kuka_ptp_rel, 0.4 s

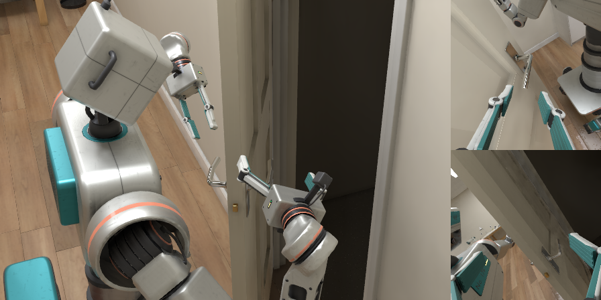R joints 39 36 28 129 -90 107 -18, 375 -256 1242, 18 98 -7, 89 -19 -41, 144. L joints 33 60 2 137 -90 99 -98, 354 201 1081, 3 -82 -58, -73 38 -57, 50. Torso joints 240. Camera -64 -1284 2058, 25 79 -56, 94 -33 -4

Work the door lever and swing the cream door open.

L: PTP_REL {A1 -0.13, A2 0.08, A3 0.20, A4 -0.07, A5 0.10, A6 0.09, A7 -0.16}
